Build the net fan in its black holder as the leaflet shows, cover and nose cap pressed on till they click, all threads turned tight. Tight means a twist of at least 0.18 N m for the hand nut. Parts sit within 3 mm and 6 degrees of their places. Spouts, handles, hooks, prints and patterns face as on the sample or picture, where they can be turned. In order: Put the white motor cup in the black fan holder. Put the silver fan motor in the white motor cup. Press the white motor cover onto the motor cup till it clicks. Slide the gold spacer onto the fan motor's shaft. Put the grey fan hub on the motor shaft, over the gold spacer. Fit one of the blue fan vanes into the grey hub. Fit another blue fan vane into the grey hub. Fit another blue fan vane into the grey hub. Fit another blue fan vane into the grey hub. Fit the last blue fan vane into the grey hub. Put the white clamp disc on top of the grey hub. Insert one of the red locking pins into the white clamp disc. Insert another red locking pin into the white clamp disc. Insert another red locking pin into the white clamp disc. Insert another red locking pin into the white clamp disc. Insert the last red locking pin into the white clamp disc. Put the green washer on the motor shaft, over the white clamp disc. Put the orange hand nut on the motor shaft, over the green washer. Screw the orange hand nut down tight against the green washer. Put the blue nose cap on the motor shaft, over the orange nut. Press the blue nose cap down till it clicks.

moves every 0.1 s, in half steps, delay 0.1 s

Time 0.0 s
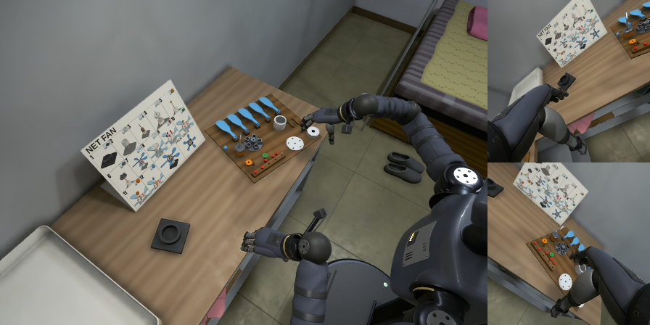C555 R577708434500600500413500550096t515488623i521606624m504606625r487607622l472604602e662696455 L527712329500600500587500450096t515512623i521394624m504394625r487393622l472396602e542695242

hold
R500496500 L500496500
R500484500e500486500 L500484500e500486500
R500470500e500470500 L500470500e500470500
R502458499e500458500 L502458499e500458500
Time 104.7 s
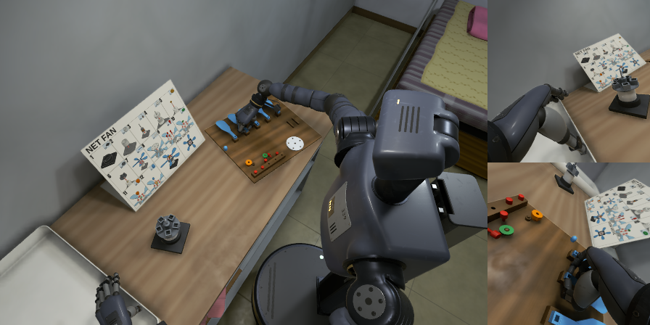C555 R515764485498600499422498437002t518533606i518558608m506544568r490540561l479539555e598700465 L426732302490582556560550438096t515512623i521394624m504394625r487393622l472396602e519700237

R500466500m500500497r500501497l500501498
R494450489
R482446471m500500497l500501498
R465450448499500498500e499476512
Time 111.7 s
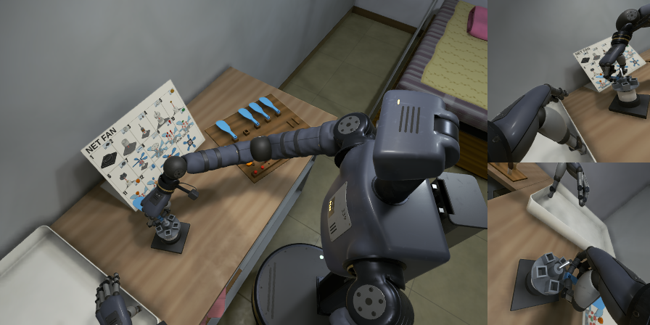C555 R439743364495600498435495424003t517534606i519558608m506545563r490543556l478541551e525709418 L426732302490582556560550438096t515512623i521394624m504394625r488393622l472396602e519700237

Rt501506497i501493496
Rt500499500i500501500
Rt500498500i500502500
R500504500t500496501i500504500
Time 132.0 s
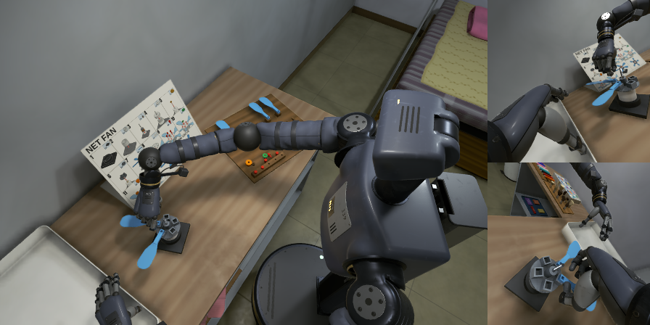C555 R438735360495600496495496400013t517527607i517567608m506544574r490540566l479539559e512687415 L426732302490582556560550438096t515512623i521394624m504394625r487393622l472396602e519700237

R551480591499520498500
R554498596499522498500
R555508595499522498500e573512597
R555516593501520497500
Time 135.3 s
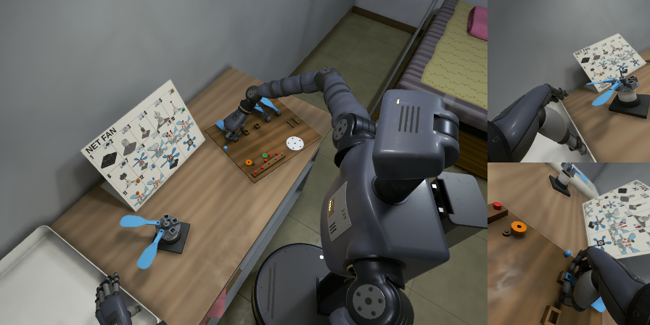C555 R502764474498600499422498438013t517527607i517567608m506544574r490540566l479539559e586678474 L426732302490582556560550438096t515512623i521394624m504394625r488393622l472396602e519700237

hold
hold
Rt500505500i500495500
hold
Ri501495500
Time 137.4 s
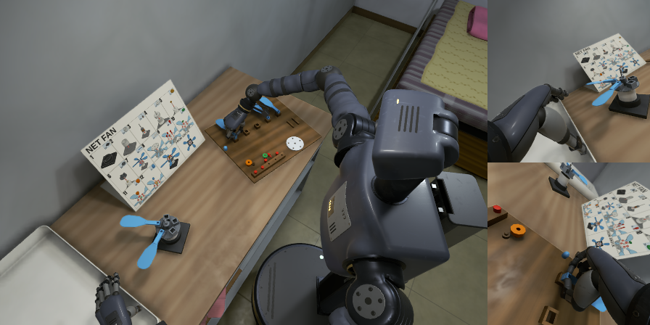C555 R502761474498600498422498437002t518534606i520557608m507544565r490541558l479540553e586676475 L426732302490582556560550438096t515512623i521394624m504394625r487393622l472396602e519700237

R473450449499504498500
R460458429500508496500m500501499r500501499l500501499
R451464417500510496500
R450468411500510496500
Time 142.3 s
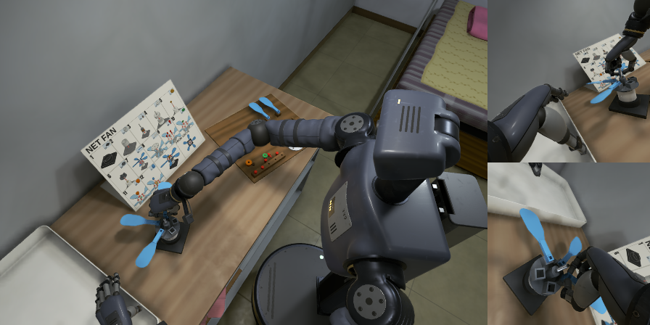C555 R443740367497600508401498484003t518533606i518557608m507545562r489543556l478542551e523699427 L427732302490582556560550438096t515512623i521394624m504394625r487393622l472396602e519700237

R500514500496500500500t503521488i505479485
R501518502496500500500t503522487i505479484
R499520503495498498500i505478484
R499522503495498498500m500500499
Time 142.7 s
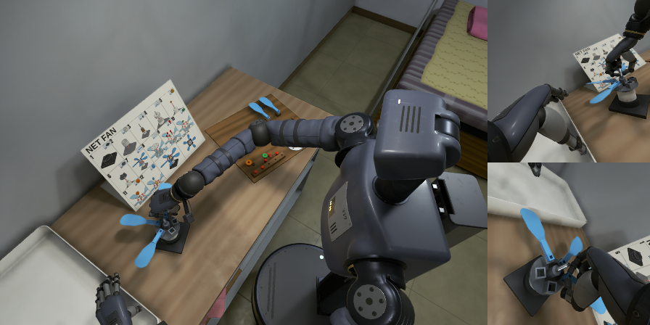C555 R443741367496600506401497484003t518533606i518557608m507545563r489543556l478542551e524700428 L427732302490582556560550438096t515512623i521394624m504394625r487393622l472396602e519700237

R499522503495500498500
R499522503495500498500
R499522503495500498500
hold
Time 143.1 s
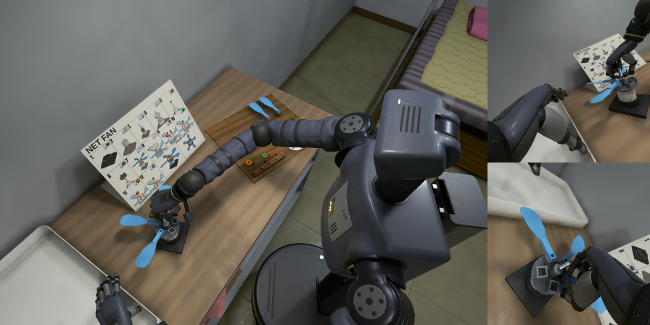C555 R443744367497600501401497483003t518533606i519557608m507545562r489543556l478542551e525701428 L427732302490582556560550438096t515512623i521394624m504394625r488393622l472396602e519700237

R500516500499498498500
R497510499501490497500
R496506500501480497500e496486509
R493504499502470499500
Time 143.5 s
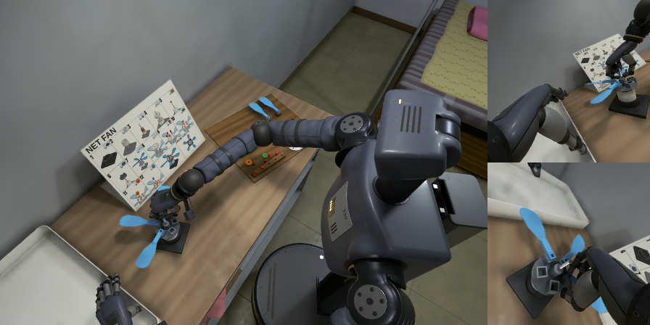C555 R443744366496600500402496482003t518533606i519557608m507545562r489543556l478542551e525701429 L427732302490582556560550438096t515512623i521394624m504394625r488393622l472396602e519700237

R492504498500464500500
R491506496500462500500
R491506496500462500500
R490506494500460500500
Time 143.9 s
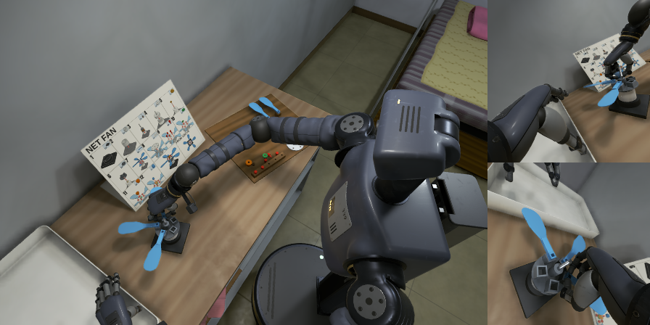C555 R441744366497600499408497461003t518533607i519557608m507545562r489543556l478542551e524698431 L426732302490582556560550438096t515512623i521394624m504394625r487393622l472396602e519700237

R490506494499460498500
R492506493499460498500
R494506492500460500500
R493506490500460500500
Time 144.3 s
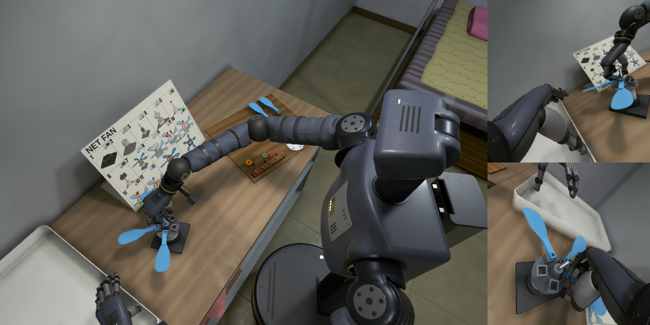C555 R440744365498600499423497436003t519533607i519557608m507545562r489543556l478542551e522695429 L427732302490582556560550438096t515512623i521394624m504394625r487393622l472396602e519700237

R493506490500460500500
R494506489500460500500
R496506488500460500500
R497506490500460500500
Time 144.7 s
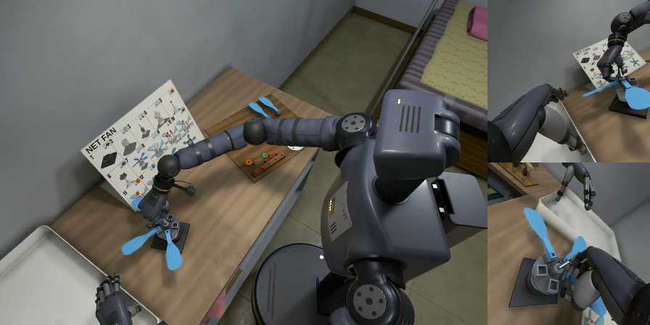C555 R438744363498600498447497415003t519533607i519557608m507545562r489543556l478542551e518694424 L427732302490582556560550438096t515512623i521394624m504394625r487393622l472396602e519700237

R497506490500460500500
R498506488500458500500
R498506488500460500500
R499506489499466498500
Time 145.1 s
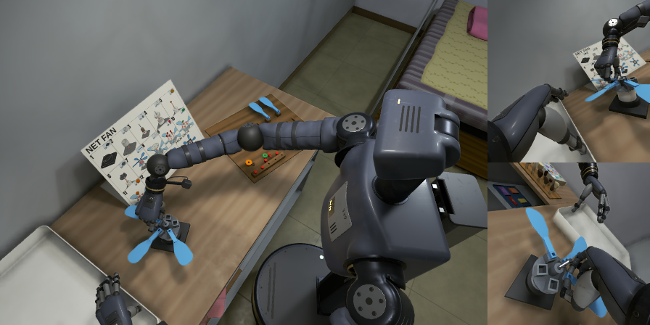C555 R437743361498600498474497404003t519533607i519557608m507545562r489543556l478542551e514691415 L427732302490582556560550438096t515512623i521394624m504394625r487393622l472396602e519700237

R502506492499474498500
R502504495500484500500
hold
hold
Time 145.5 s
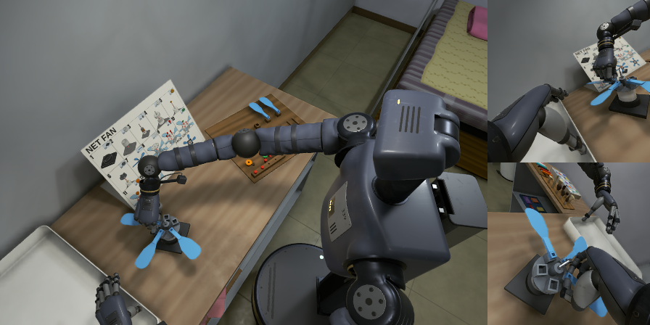C555 R437744359499600497492497400003t519533607i519557608m507545562r489543556l478542551e510687406 L426732302490582556560550438096t515512623i521394624m504394625r487393622l472396602e519700237

hold
R502506499t500512494i502488492
Rt499500500i500499500
Rt500498500i499501500
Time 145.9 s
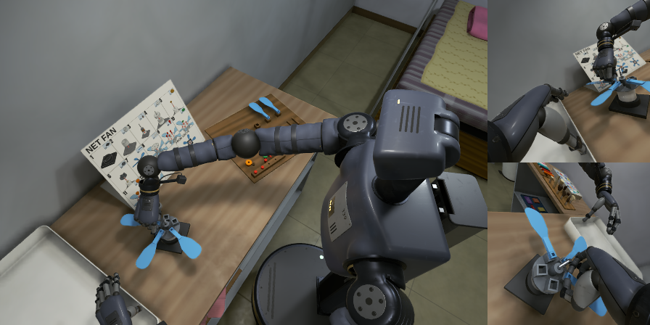C555 R437743359499600497493497400003t519533607i519557608m507545562r489543556l478542551e510687406 L426732302490582556560550438096t515512623i521394624m504394625r487393622l472396602e519700237

Rt501496500i497503500
Rt501495500i499504500
Rt500493502i499510501m500499503r500499502l500499501
Rt499493502i498510501m500499507r500498504l501497503
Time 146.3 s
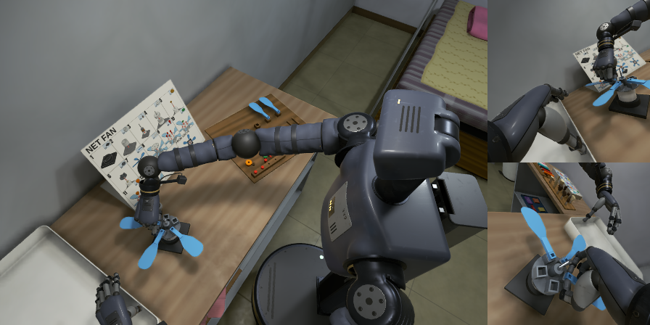C555 R437744359499600497493497400007t519530606i520559607m507545562r489543556l478542551e510687406 L426732302490582556560550438096t515512623i521394624m504394625r487393622l472396602e519700237

Rt499498500i498509501m500499508r500499504l500499503
Rt499502499i498504500m500500506r500499503l501498503
Ri499499500m500500505l500499505
R500498500i500497500r500500502
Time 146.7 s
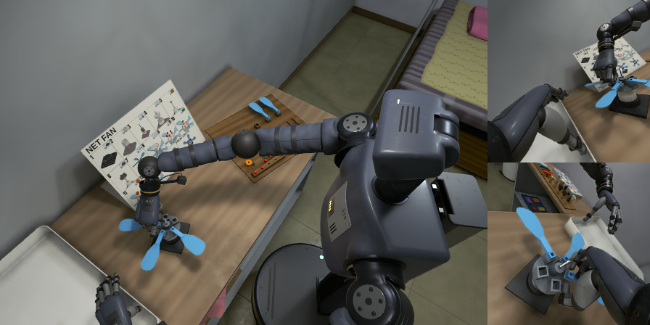C555 R437744359499600497493497400016t518526607i517569608m507544571r490541561l478540555e510688406 L426732302490582556560550438096t515512623i521394624m504394625r487393622l472396602e519700237

Rr500500502
Rr500500502
Rr500500502l501500501
Rr500500502
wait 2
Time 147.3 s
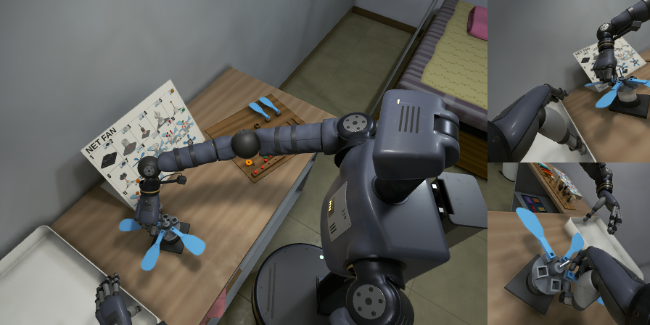C555 R437744359499600497493497400013t517528607i517566608m507544574r490541565l479539560e510688406 L426732302490582556560550438096t515512623i521394624m504394625r488393622l472396602e519700237

Rr500499501
Re502508495
Re505516488
R500500500e505518484
Re505516484
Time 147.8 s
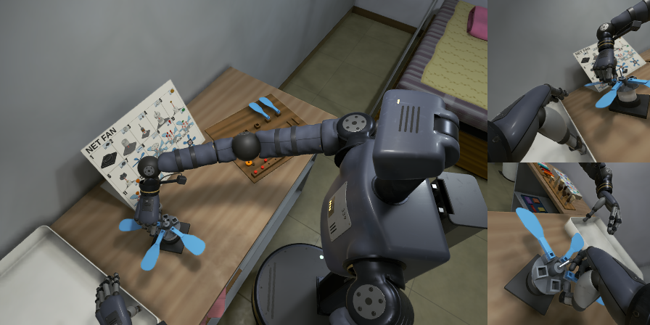C555 R437744359499600497493497400013t517528607i517566608m507544574r490540566l479539560e511689404 L426732302490582556560550438096t515512623i521394624m504394625r488393622l472396602e519700237

Re505516484
Re504514482
Re503512480
hold
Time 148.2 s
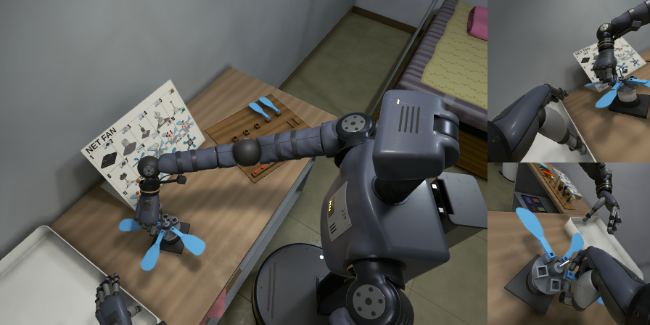C555 R437744359499600497493497400013t517528607i517566608m507544574r490540566l479539560e512692401 L426732302490582556560550438096t515512623i521394624m504394625r487393622l472396602e519700237

Re503508489
hold
hold
hold
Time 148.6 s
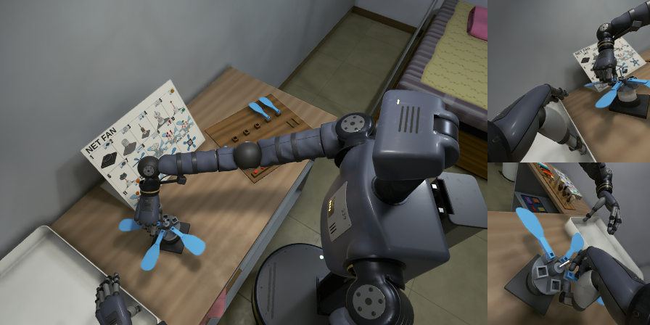C555 R437744359499600497493497400013t517528607i517566608m507544574r490540566l479539560e512694398 L426732302490582556560550438096t515512623i521394624m504394625r487393622l472396602e519700237

R501488502
R501474502
R502462504500502500500
R505452509
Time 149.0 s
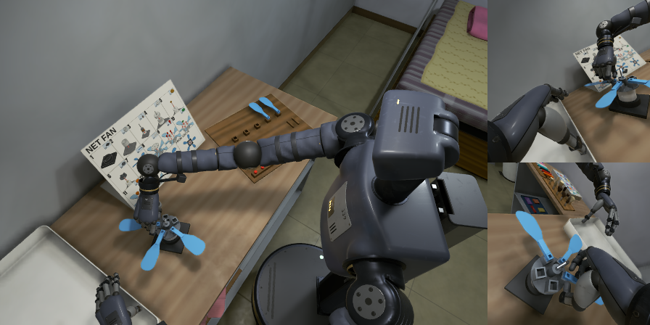C555 R437741359499600497493497400013t517528607i517566608m507544574r490540566l479539560e512694399 L426732302490582556560550438096t515512623i521394624m504394625r487393622l472396602e519700237

R517446527500504500500
R529448550500506500500
R541462573499510498500
R550478589499512498500e545534592
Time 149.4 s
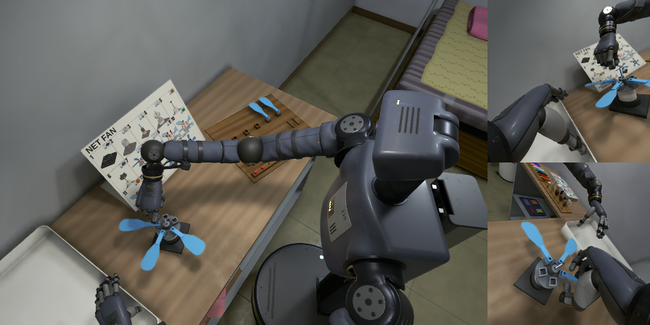C555 R441730367499600498489497401013t517528607i517566608m507544574r490540566l479539560e515697407 L426732302490582556560550438096t515512623i521394624m504394625r487393622l472396602e519700237

R555494598499514498500e555532598
R555506598499514498500
R555514595499516498500
R555516595500516500500
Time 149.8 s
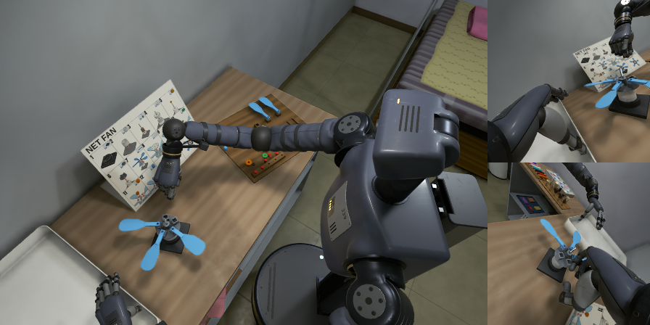C555 R453729387499600497478497402013t517528607i517566608m507544574r490540566l479539560e526705425 L426732302490582556560550437096t515512623i521394624m504394625r487393622l472396602e519700237

R554518596502514499500
R554518596502514499500
R555518595499516498500
R555518595499516498500
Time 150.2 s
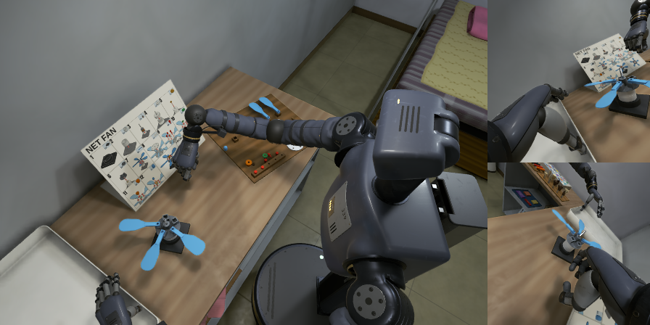C555 R464733407498600498468497405013t517528607i517566608m507544574r490540566l479539560e541710439 L426732302490582556560550438096t515512623i521394624m504394625r487393622l472396602e519700237

R556516592500514500500
R558516591500514500500
R559518593501514497500
R559518593501516497500
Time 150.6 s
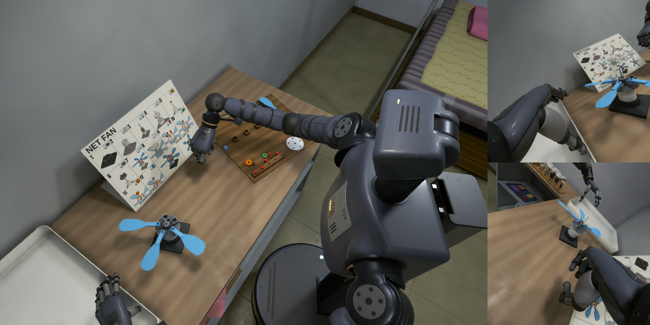C555 R477736427498600497457497410013t517528607i517566608m507544574r490540566l479539560e557712450 L426732302490582556560550438096t515512623i521394624m504394625r487393622l472396602e519700237

R561516592500516500500
R564516590500514500500
R564516590500514500500
R565516588502516499500
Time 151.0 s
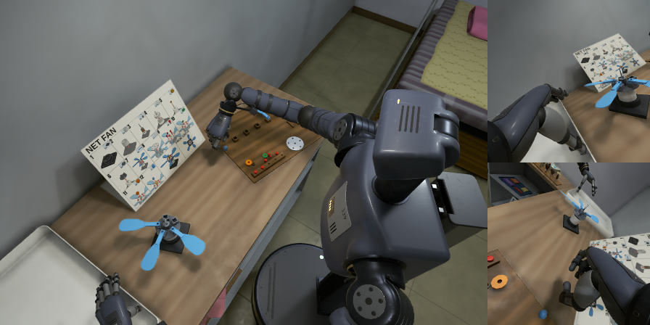C555 R490740447498600497447497415013t517528607i517566608m507544574r490540566l479539560e574710458 L426732302490582556560550438096t515512623i521394624m504394625r488393622l472396602e519700237

R567518587502516499500e566490512
R569518586499514498500
R570516585499514498500
R570516585502516499500
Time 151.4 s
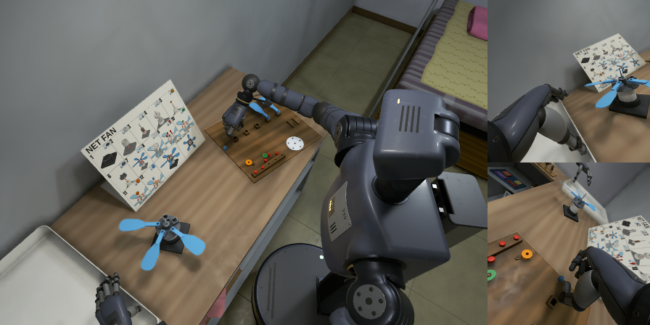C555 R502743463498600497439497421013t517528607i517566608m507544574r490540566l479539560e588707461 L426732302490582556560550438096t515512623i521394624m504394625r487393622l472396602e519700237

R571518582502516499500
R571518582502514499500
R573520581502514499500
R574522578499514498500
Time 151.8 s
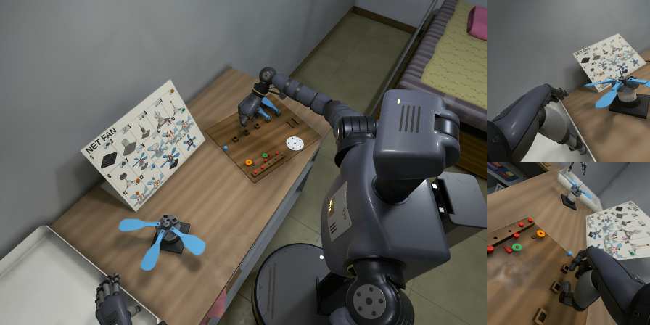C555 R519747483498600498430497429013t517528607i517566608m507544574r490540566l479539560e599705461 L426732302490582556560550438096t515512623i521394624m504394625r487393622l472396602e519700237

R573526577499514498500
R569528574502510499500
R561532563502508499500
R549534549
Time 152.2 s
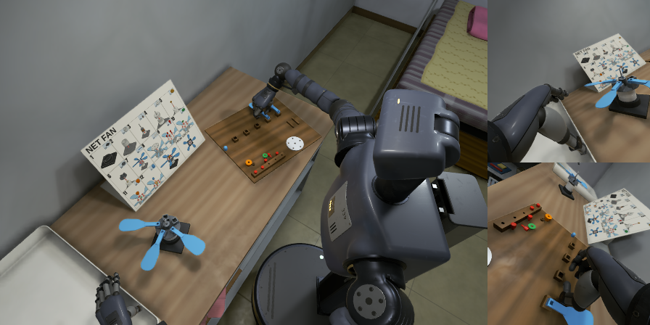C555 R533752498498600498424497435013t517528607i517566608m507544574r490540566l479539560e604704461 L426732302490582556560550438096t515512623i521394624m504394625r488393622l472396602e519700237

R531534533
R517530518
R506518508
R503506501502502499500
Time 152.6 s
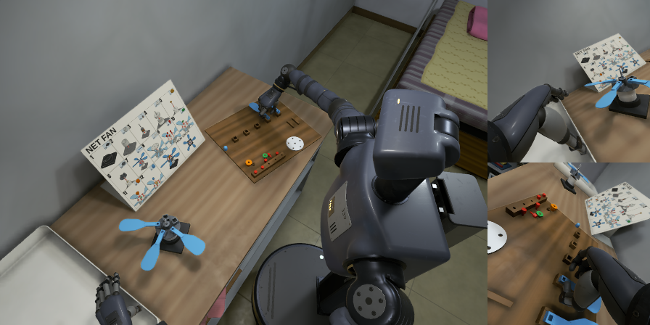C555 R540759506498600498423497437013t517528607i517566608m507544574r490540566l479539560e603703462 L426732302490582556560550438096t515512623i521394624m504394625r487393622l472396602e519700237

hold
R499500498500500500500
hold
hold
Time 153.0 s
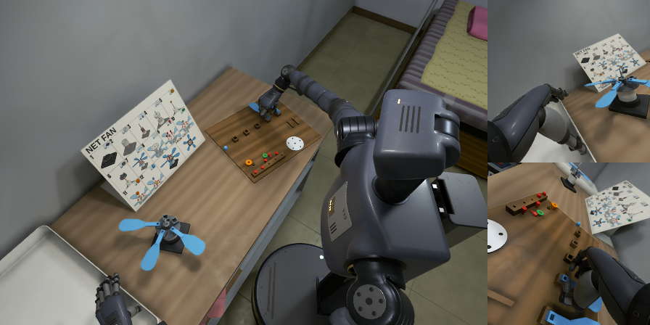C555 R541760506498600499422498437013t517528607i517566608m507544574r490540566l479539560e603704462 L426732302490582556560550438096t515512623i521394624m504394625r487393622l472396602e519700237

R500508500
R502518499
R502522499
R503518501
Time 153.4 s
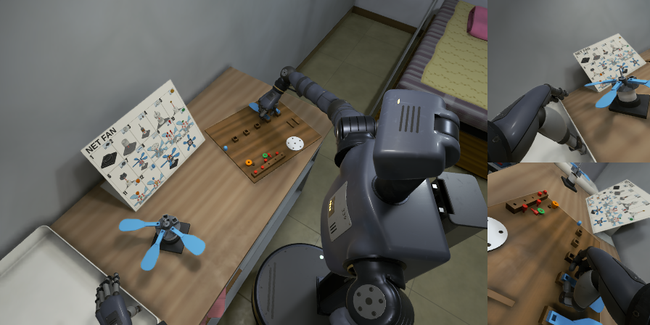C555 R541762506498600499422497437013t517528607i517566608m507544574r490540566l479539560e602704462 L426732302490582556560550438096t515512623i521394624m504394625r487393622l472396602e519700237

R503510501
hold
R499500498
hold
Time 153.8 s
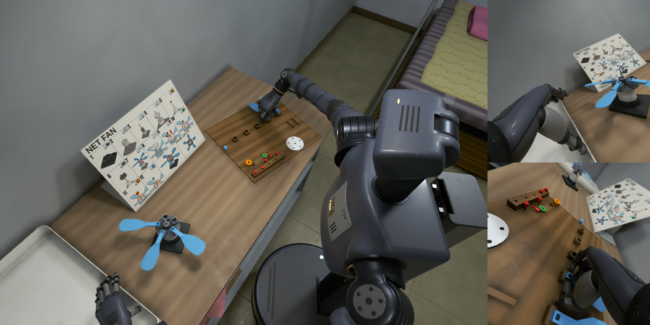C555 R541764506498600498422498437013t517528607i517566608m507544574r490540566l479539560e601705461 L426732302490582556560550438096t515512623i521394624m504394625r488393622l472396602e519700237

R500500500
hold
Rt500505500i500495500
hold
Ri501495500
Ri501495500
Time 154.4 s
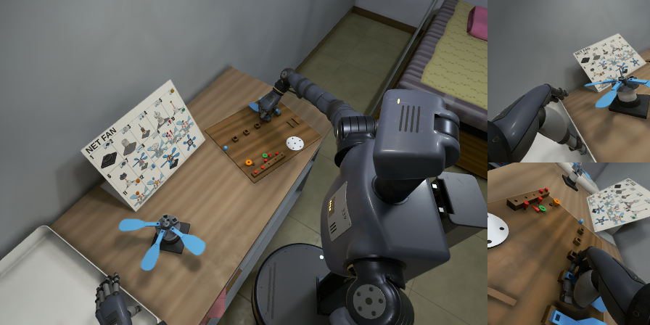C555 R541764506498600498422497437007t517531607i518563608m507544574r490540566l479539560e601705461 L426732302490582556560550438096t515512623i521394624m504394625r487393622l472396602e519700237

Rt500501500i501495500
Rt500502500i500495500
Rt500500499i500498499
Rt501504497i501495497m500500499r500501498l500501498
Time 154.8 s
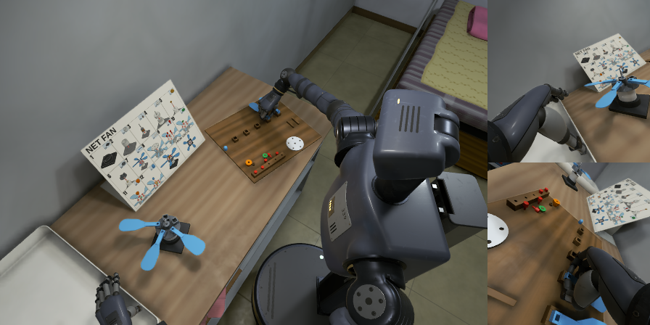C555 R541764506498600498422497437003t517533607i518558609m507544574r490540566l479539560e601705461 L426732302490582556560550438096t515512623i521394624m504394625r487393622l472396602e519700237

Rt501508495i502492494m500500497r500500497l501500497
Rt501509495i502491494r500500497l501500497
Rt501509496i502489494m500500497r500500497l501501497
Rm500500497r500500497l501500497
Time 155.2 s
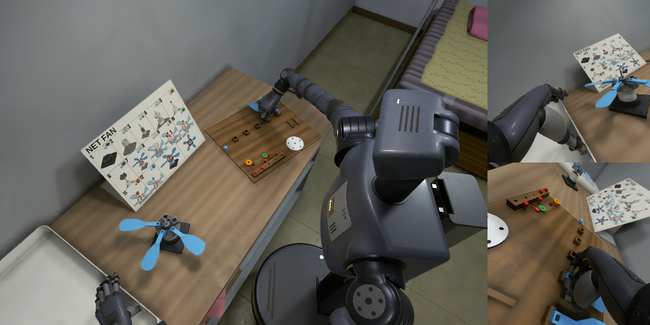C555 R541764506498600498422498437002t518534606i519558608m507544571r490540563l479539557e601705461 L426732302490582556560550438096t515512623i521394624m504394625r487393622l472396602e519700237

Rm500500497r500500497l500500498
Rm500500497r500501497l500500498
hold
R502488499m500500497r500501497l500501498
